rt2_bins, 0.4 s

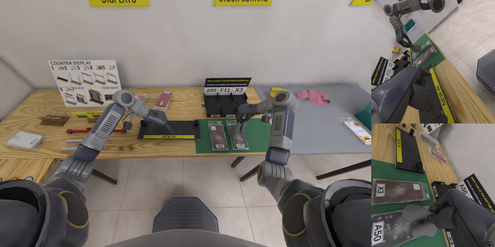R 544 -308 95, 0 0 -100, 63 78 0, 0, tips 15 40 125, 22 52 126, 4 51 126, -13 47 121, -28 49 110. L 460 124 121, 0 0 -100, 0 100 0, 72, tips 15 12 123, 16 -106 124, 6 -43 74, -10 -40 66, -21 -39 60. Base. Head 0 53. Camera 108 0 656, 60 0 -80, 0 -100 0

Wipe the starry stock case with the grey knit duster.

0 129 133 90 128 128 128 254 128 128 128 128 128 128 128 128 128 128 128 128 128 128 128 128 128 128 128 128 128 63 128 128 128 128 128 128 128 128 128 128 128 128 128 128 128 128 128 128 128 128
